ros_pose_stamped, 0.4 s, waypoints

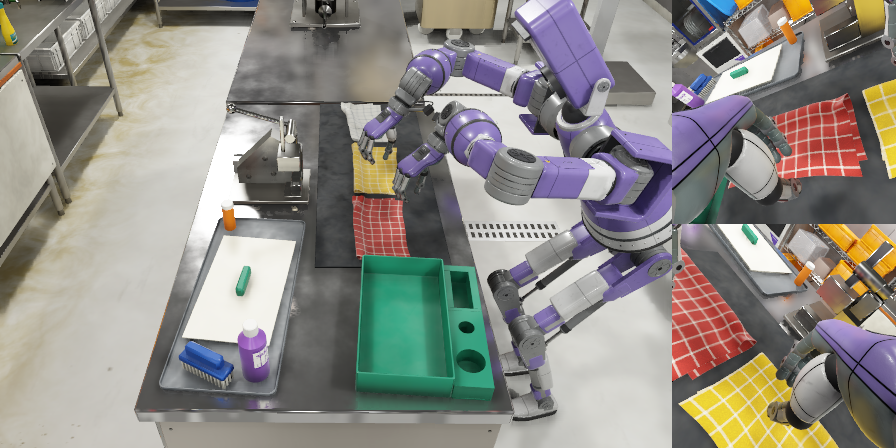R 553 -181 87, 0 0 -100, 96 26 0, 27, tips 15 26 124, 21 68 125, 4 68 125, -12 69 122. L 505 -13 87, 0 0 -100, -96 -27 0, 28, tips 15 -25 124, 21 -68 125, 4 -68 125, -13 -68 121. Base. Camera 862 1146 958, -11 -77 -63, -99 14 0
right_pose: {position: {x: 0.5526, y: -0.1815, z: 0.0875}, orientation: {x: 0.607, y: 0.795, z: -0.001, w: 0.001}}
right_gripper: {position: 0.0270}
right_thumb: {thumb_x: 0.0149, thumb_y: 0.0259, thumb_z: 0.1242}
right_index: {index_x: 0.0210, index_y: 0.0680, index_z: 0.1252}
right_middle: {middle_x: 0.0040, middle_y: 0.0678, middle_z: 0.1253}
right_ring: {ring_x: -0.0122, ring_y: 0.0686, ring_z: 0.1218}
left_pose: {position: {x: 0.5053, y: -0.0127, z: 0.0870}, orientation: {x: -0.796, y: 0.606, z: 0.000, w: 0.001}}
left_gripper: {position: 0.0276}
left_thumb: {thumb_x: 0.0153, thumb_y: -0.0253, thumb_z: 0.1242}
left_index: {index_x: 0.0208, index_y: -0.0678, index_z: 0.1251}
left_middle: {middle_x: 0.0037, middle_y: -0.0680, middle_z: 0.1253}
left_ring: {ring_x: -0.0129, ring_y: -0.0684, ring_z: 0.1212}
base: {forward: 0.0000, left: 0.0000, turn_left: 0.000}

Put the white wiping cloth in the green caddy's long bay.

right_pose: {position: {x: 0.5524, y: -0.1815, z: 0.0875}, orientation: {x: 0.607, y: 0.795, z: -0.001, w: 0.001}}
right_gripper: {position: 0.0268}
right_thumb: {thumb_x: 0.0148, thumb_y: 0.0258, thumb_z: 0.1242}
right_index: {index_x: 0.0208, index_y: 0.0685, index_z: 0.1248}
right_middle: {middle_x: 0.0040, middle_y: 0.0679, middle_z: 0.1255}
right_ring: {ring_x: -0.0122, ring_y: 0.0678, ring_z: 0.1217}
left_pose: {position: {x: 0.5053, y: -0.0125, z: 0.0869}, orientation: {x: -0.795, y: 0.607, z: 0.000, w: 0.000}}
left_gripper: {position: 0.0274}
left_thumb: {thumb_x: 0.0147, thumb_y: -0.0253, thumb_z: 0.1242}
left_index: {index_x: 0.0208, index_y: -0.0674, index_z: 0.1250}
base: {forward: 0.0054, left: -0.0112, turn_left: -0.021}
